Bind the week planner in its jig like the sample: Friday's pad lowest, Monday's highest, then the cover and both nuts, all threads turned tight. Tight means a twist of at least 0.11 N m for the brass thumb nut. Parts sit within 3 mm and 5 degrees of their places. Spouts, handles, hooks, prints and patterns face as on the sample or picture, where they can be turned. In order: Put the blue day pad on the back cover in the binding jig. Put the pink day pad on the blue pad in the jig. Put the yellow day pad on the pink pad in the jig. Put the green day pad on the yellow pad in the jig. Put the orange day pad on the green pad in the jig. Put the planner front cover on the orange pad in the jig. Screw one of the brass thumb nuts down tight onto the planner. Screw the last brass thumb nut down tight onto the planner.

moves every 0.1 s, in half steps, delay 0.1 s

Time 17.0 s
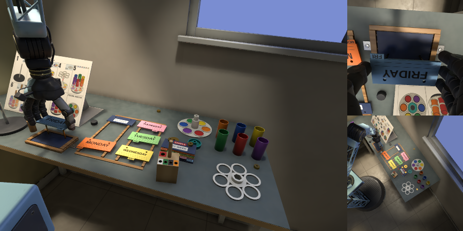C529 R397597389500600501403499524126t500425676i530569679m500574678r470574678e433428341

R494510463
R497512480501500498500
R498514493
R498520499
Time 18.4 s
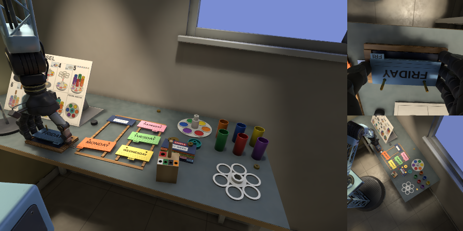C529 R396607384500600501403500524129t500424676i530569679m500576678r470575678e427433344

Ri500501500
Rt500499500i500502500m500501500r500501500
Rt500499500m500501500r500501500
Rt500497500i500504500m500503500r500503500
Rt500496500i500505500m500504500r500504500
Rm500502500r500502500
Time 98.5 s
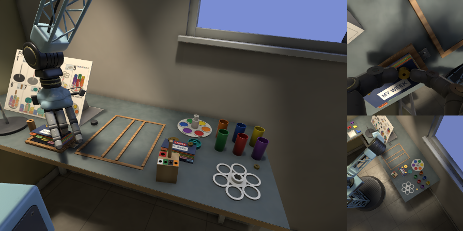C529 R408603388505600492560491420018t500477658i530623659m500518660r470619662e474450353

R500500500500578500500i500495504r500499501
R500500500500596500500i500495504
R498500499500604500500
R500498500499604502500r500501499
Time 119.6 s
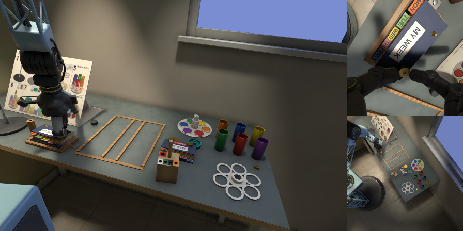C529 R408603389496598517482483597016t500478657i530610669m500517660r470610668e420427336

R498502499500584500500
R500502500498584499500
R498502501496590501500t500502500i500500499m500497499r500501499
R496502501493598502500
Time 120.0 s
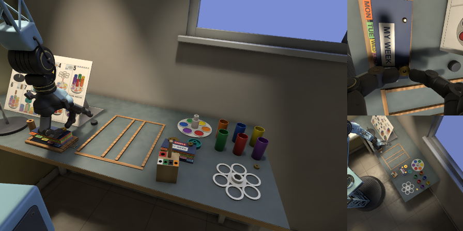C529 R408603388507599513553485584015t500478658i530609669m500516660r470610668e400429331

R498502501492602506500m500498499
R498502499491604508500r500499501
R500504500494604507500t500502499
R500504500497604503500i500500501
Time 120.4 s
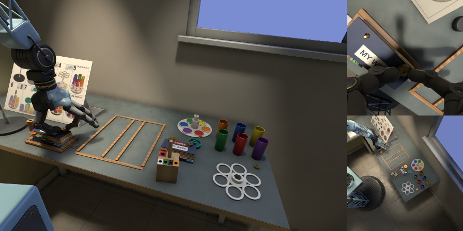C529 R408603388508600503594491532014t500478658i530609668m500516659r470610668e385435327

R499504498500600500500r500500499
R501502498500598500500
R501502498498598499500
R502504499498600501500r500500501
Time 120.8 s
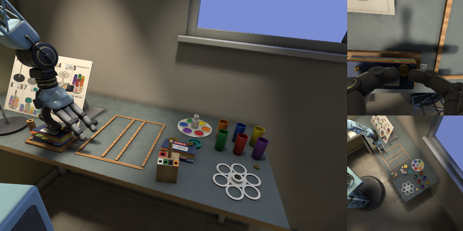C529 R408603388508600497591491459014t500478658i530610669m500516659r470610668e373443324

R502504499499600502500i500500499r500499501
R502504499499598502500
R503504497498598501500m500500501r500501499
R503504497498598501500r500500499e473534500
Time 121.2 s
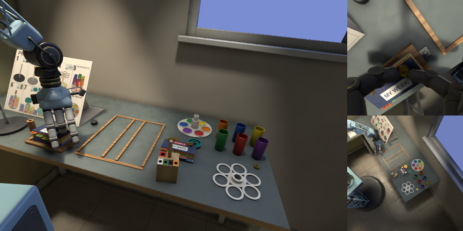C529 R407603388503600492530492405015t500478658i530609668m500516659r470610668e367450323

R503504497498588501500
R503504497498572501500
R502504499498546501500
hold
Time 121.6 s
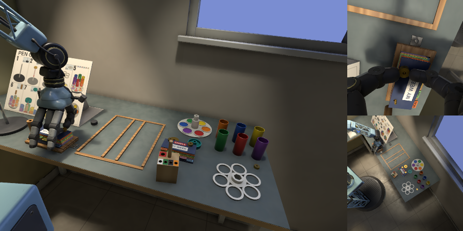C529 R407603388499600491485491402015t500479658i530610668m500517660r470609668e363454323

R501504496500502500500
hold
Ri500500501m500498499
Rt500501500m500499500
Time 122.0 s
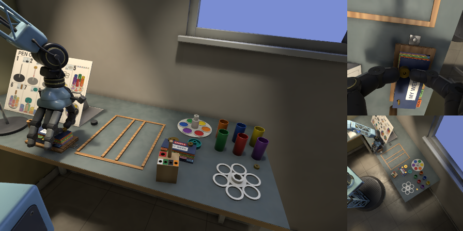C529 R407603388499600492484492402015t500479658i530610668m500517660r470609668e363454323

R501502496t500499500i500499500m500500501
R501500496498480499500i500499500m500501500
R503500497498456499500t500499500m500501500
R502500499500430500500t500499500m500502500e510488501
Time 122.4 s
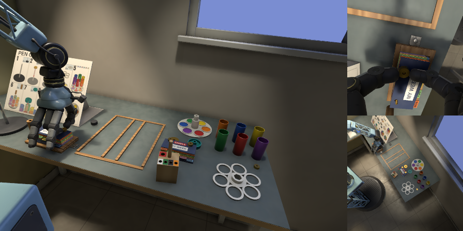C529 R407603388500600491499491400017t500477658i530609668m500518660r470609668e364453323

R502500499500412500500t500498500m500503500
R501500498501404498500t500496500m500503500
R500500500501404498500t500496500
R502498501501404498500i500501499m500502500r500501499
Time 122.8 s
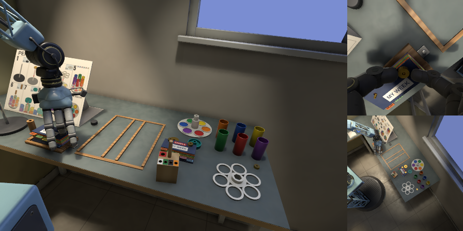C529 R408603388506600494569491428024t500474658i530609668m500521660r470609668e368448323

R502498501499404498500t500501500i500508495m500502500r500508495
R502498501500404500500i500511493r500512492
R500500500500402500500i500510493r500512492
R500498500501402498500i500507494r500508494e543468509
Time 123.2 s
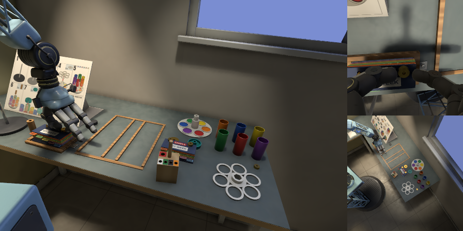C529 R408603388509600499598491484024t500475658i530620661m500522660r470620661e377440325

R500498500501402498500i500504496
R500496500501400498500i500503497r500502498
R501496502502398494500i500503497
R500496500506398493500
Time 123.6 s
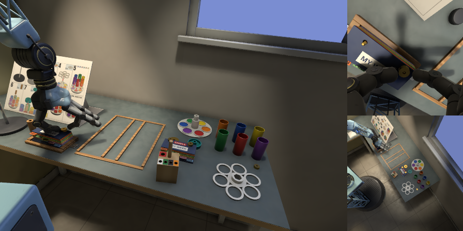C529 R408603389509599506582489556024t500475658i530618663m500523660r470624658e388433328

R498498499509400492500i500507494
R502496501510402495500
R500496500505410497500i500508493
R500496500502416499500i500503497
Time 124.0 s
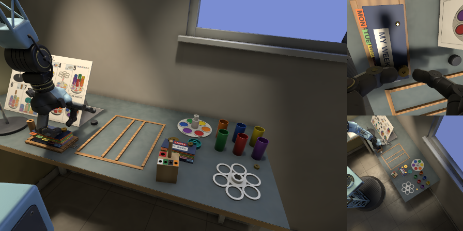C529 R408602389504598517524482596024t500475658i530624658m500523660r470624657e404427331

R500498500500420500500
R501500498498420499500
R502502501496416499500
R500504500490408497500
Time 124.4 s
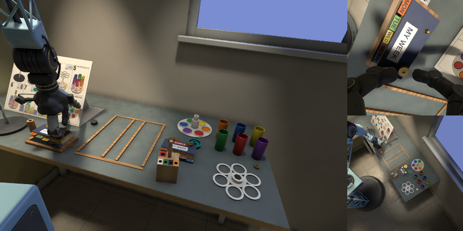C529 R407602389494599515455484588024t500475658i530625657m500523660r470624657e422426336

R502504501487402494500
R502504499490400493500
R501504498495400494500
R501504498499400498500
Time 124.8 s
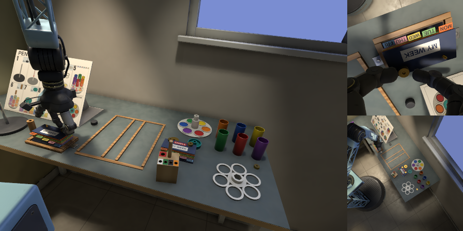C529 R407602388492600505410491542024t500475658i530625657m500523660r470624657e439429342

R502504499498406499500
R502502501498422499500e556520516
R500500500500444500500
R499500498500472500500
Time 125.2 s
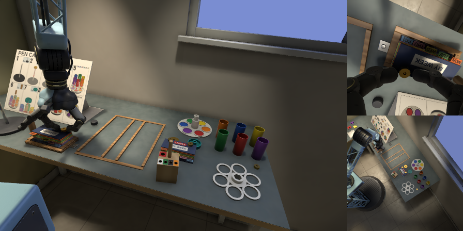C529 R407603388491600499402491485024t500475658i530625657m500523660r470624657e450433345

hold
hold
hold
R499504502t500503500m500497500
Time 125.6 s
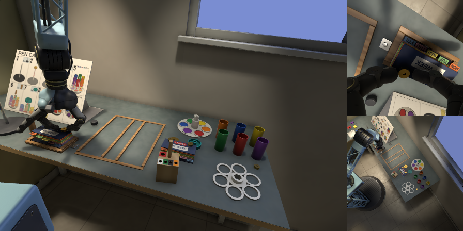C529 R407603388491600499402491482024t500475658i530625657m500523660r470624657e451433345

R499508502t500505500m500495500
R499506502m500495500
Rt500499500m500495500
Rt500499500m500498499
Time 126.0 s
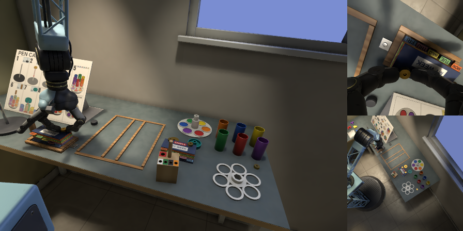C529 R407604388491600499402491482017t500478658i530625657m500519661r470624657e451434346

R500502500499504502500t500500499i500495505m500497498r500495505
R500500500499524502500i500493506r500493506
R500500500500550500500t500502500i500493506m500497499r500493506
R500500500500574500500i500494505r500494504
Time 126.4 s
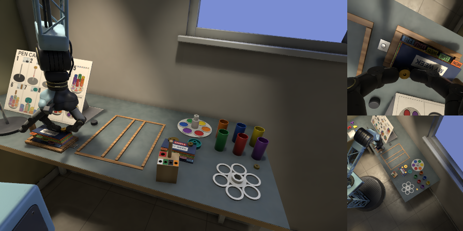C529 R407604388491600500400491500017t500478657i530619662m500518660r470619662e448433345

R500500500499590502500i500495504r500495504
R500500500499598502500r500495504
R500500500501600502500i500498501r500494504
R500500500507598506500r500498501
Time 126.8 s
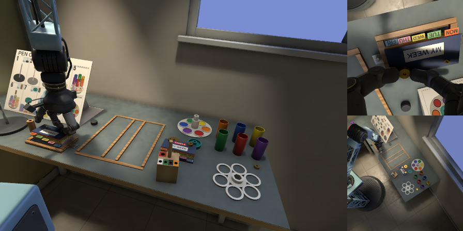C529 R407604389492599506425490565016t500478657i530614666m500518660r470613667e434429342

R500500500512596510500i500498501r500499500
R500502500511592505500i500496502r500499501
R498502499506588502500
R496502499502584501500
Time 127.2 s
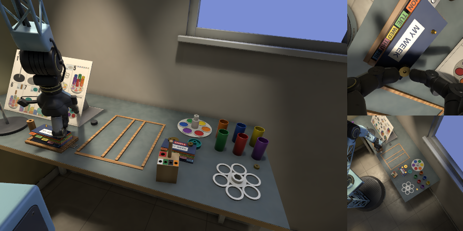C529 R408604389497599517484483597015t500478657i530610668m500517660r470611668e419427337

R498502499502584501500
R498502501501580498500m500498499r500501499
R496502501499568498500
R496502501498552499500r500501499
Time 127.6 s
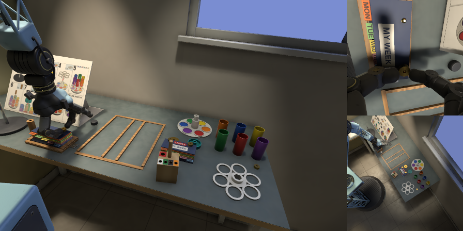C529 R408603388507599516541483590015t500478657i530609668m500517660r470610668e400429331

R499502502500526500500r500499500
hold
R500502500501500498500
hold
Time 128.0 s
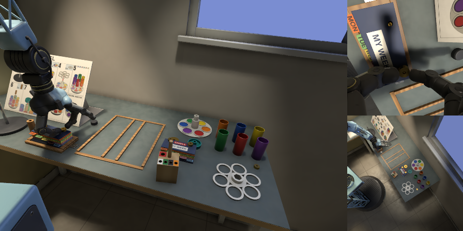C529 R408603389509599515552483584015t500478657i530609668m500517660r470609668e395430329

hold
Rm500499500
Rt500501500m500499500
R499500502495496503500t500499500m500501500
R499500502493492504500
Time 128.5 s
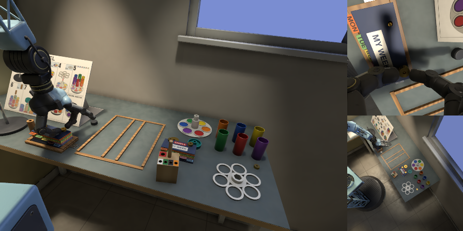C529 R408603389508599514551484585016t500478658i530609668m500517660r470609668e396430330

R499500502490490505500t500498500m500501500
R498498501490492505500t500498500m500502500
Rt500497500m500503500
hold
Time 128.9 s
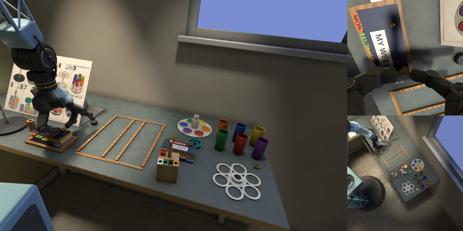C529 R407603389504600508547491588021t500475658i530609668m500520660r470609668e401430332

Ri500503498m500503500r500503498
Rt500501500i500509494r500509494
Rt500503500i500515489m500498500r500515489
R501502498498498501500t500506500m500495500
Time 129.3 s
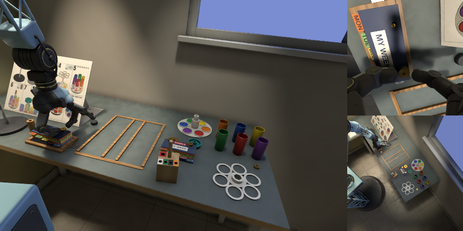C529 R407603389504600508547491588023t500475657i530618663m500521660r470617663e401430332

R501502498493498504500
R502504501493500504500t500504500m500495500
R500504500493500504500t500499500m500499500
R500504500495500503500t500503498i500497503m500493497r500497502
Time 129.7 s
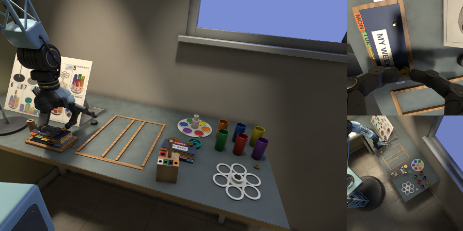C529 R407604388502600503547496588016t500479658i530624657m500518660r470624657e404430334

R500504500498502501500t500507496i500493506m500486493r500493506
R500504500498518501500t500511494m500482490r500493506
R501504498499536502500i500492506m500484491r500492506
R501506498500556500500t500512495i500492506m500483491r500492506
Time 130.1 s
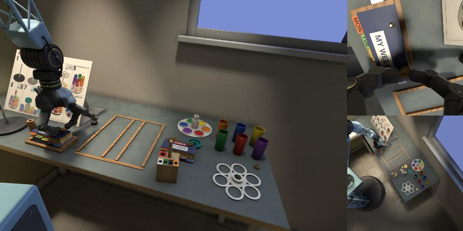C529 R407604389501600502558498582013t500479657i530617663m500516659r470617663e403431335

R501508498500568500500i500492506r500492506
R499508498500574500500i500492505r500492505
R501510498500574500500t500511495i500492505r500492505
R501510498500574500500i500492505r500492505
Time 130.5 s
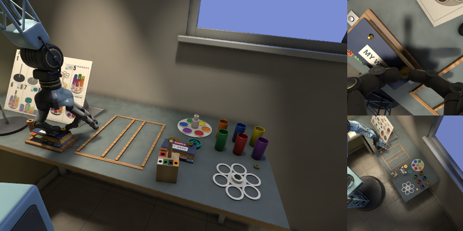C529 R407604388502600501591498542013t500480657i530607670m500516659r470607670e395433332

R501510498500574500500i500492505r500492505
R501510498500574500500
R501510498500574500500e450526487
R501510498500574500500
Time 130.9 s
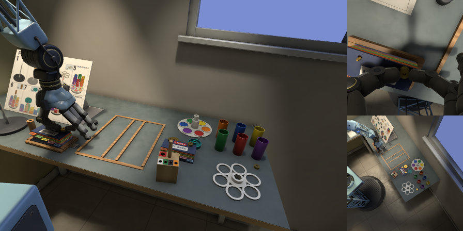C529 R407604388502600500599498489013t500480657i530600675m500516659r470599675e386437329

R501510498500572500500
R501510498500562500500
R501510498500550500500
R501510498498528499500
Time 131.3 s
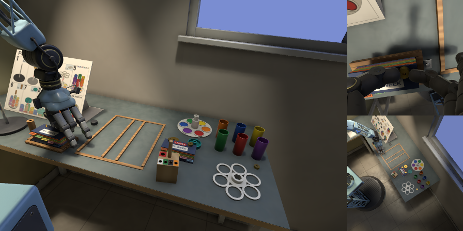C529 R407604388502600500584498446013t500480657i530600675m500516659r470599675e379440327

R501510498498510499500
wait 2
R501506498t500506497m500491496
R501504498t500501500m500499500
R501502498t500499500m500501500
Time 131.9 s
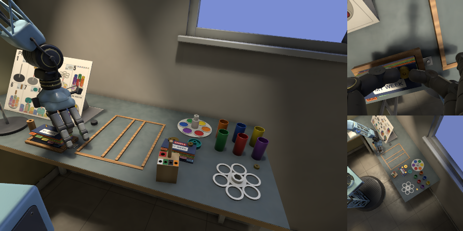C529 R407604388502600499582498443013t500479657i530600675m500516659r470599675e378441326

R501500498500496500500t500499500
R502500501501478498500t500499500
R502500501499454498500t500499500m500501500
R500498500499432496500t500496500m500503500
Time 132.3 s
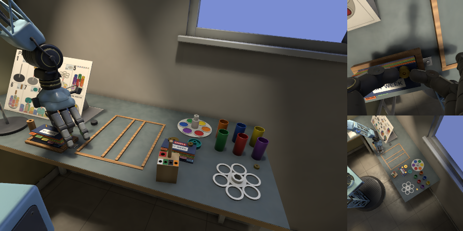C529 R407604388503600499588497452017t500478657i530600675m500518659r470599675e380440327

R501498502499416496500m500503500
R500498500499410496500
R499498502501408496500t500499500i500510494m500502500r500511494
R500498500501408496500t500501500i500517489r500514491
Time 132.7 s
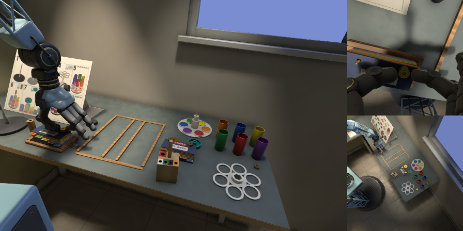C529 R407603388506600501599494513023t500474657i530600675m500521659r470599675e387435329

R499498502501412498500i500518487m500501501r500513492
R499500502501424496500t500501501i500513491m500501501r500514489
R502500501503442497500i500510492r500511491
R499500498503468497500r500509492
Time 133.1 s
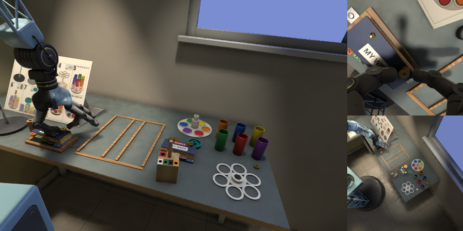C529 R407603389506600505573492567024t500475657i530619662m500522660r470617664e396431331

R500500500i500504496r500506495
R499500502500500500500
hold
Rt500502500m500498500
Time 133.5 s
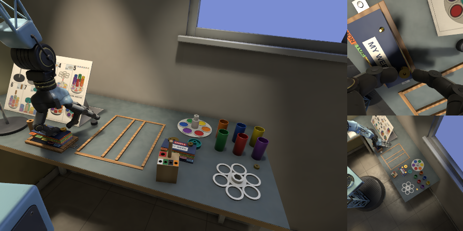C529 R407603389506600507567491574024t500475658i530624657m500522660r470624657e396431331

R500502500497500503500t500505500m500495500
R500504500494500507500
R504504501494500507500t500504500m500495500
R502502501494500505500t500499500m500499500
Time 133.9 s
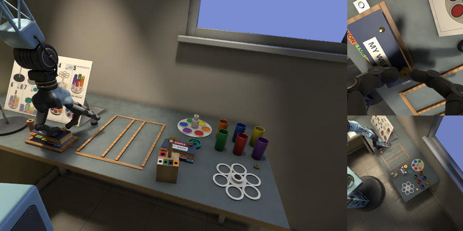C529 R407604389503600504567495574017t500478658i530624657m500518660r470624657e400431333

R502502501495500503500t500503498i500497503m500494497r500497502
R502504501t500508495i500495505m500487492r500494505
R502502499499500502500t500512494i500493506m500482490r500493506
R501502498499504502500t500511494i500492506m500484491r500492506
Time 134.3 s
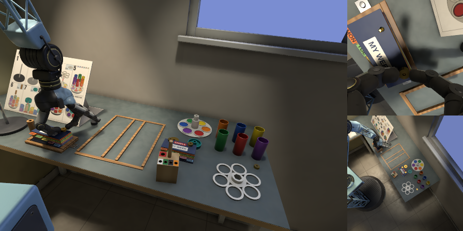C529 R407604389502600502567498574014t500479657i530620661m500516659r470620661e402432334

R500502500499520502500t500511495i500492506m500483492r500492506
R500504500500538500500i500492506r500492506e471510493
R501506498500556500500i500492505r500492505
R501506498500568500500t500511494i500492505r500492505
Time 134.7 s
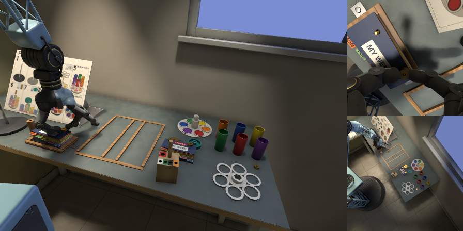C529 R407604389501600501580498560014t500479657i530612667m500516659r470611667e397433333

R501508498500574500500i500492505r500492505
R501510498500576500500i500492505r500492505
R501510498500576500500i500492504r500493504
R501508498500576500500
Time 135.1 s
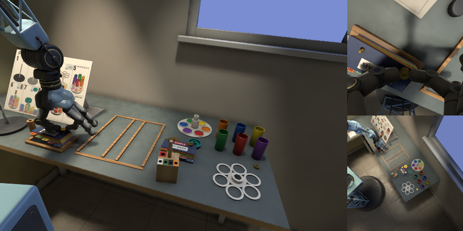C529 R407604389502600500599498510014t500479657i530602673m500516659r470602674e389436330

R499508498500576500500
R499508498500574500500t500511495i500496502r500498501
R498506499499564502500
R498506499500550500500
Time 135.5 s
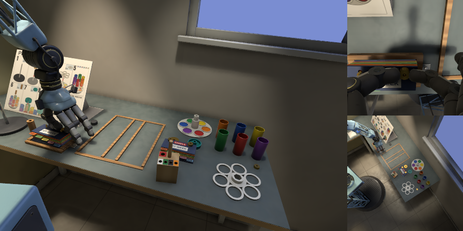C529 R407604388502600499591498458014t500480656i530596676m500516659r470598675e381439328

R500506500500528500500
hold
hold
R498504499500502500500t500508497m500486494
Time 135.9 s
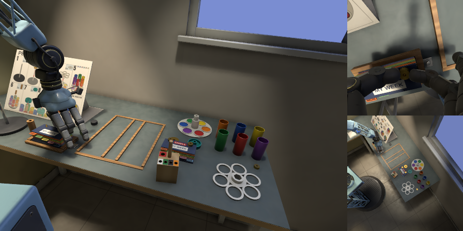C529 R407604388501600499582498443014t500480657i530594677m500517659r470598676e380440327

Rt500503499m500495498
R498502499t500499500m500499500
R498498499m500501500
R500490500t500499500
